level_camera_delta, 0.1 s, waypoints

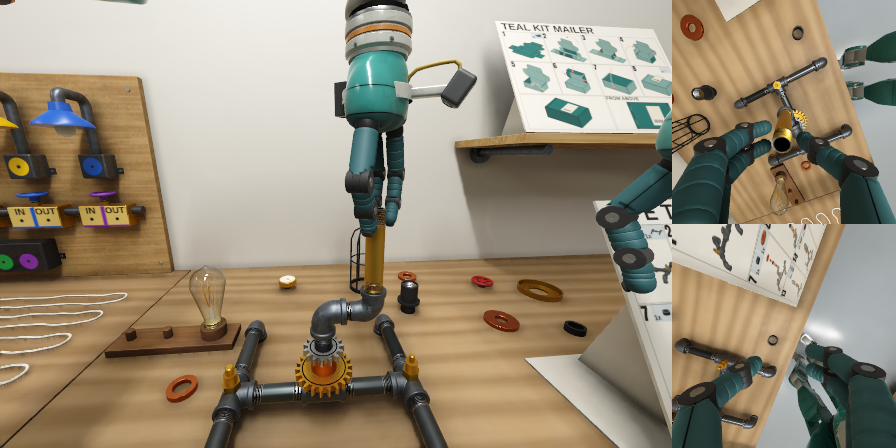R 260 91 158, 0 100 0, 46 0 -89, 47, tips 0 -32 145, 12 31 147, -12 31 146. L 42 60 266, 2 100 2, -41 3 -91, 26, tips 0 22 145, 12 -21 147, -12 -21 147. Base. Head 14 15. Camera 314, 0 25 97, 100 0 0

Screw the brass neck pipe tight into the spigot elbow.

R500499500500500500499t500500499i500500500m500501500 L502500500500425500501t500501500i500499500m500499500 B500500500
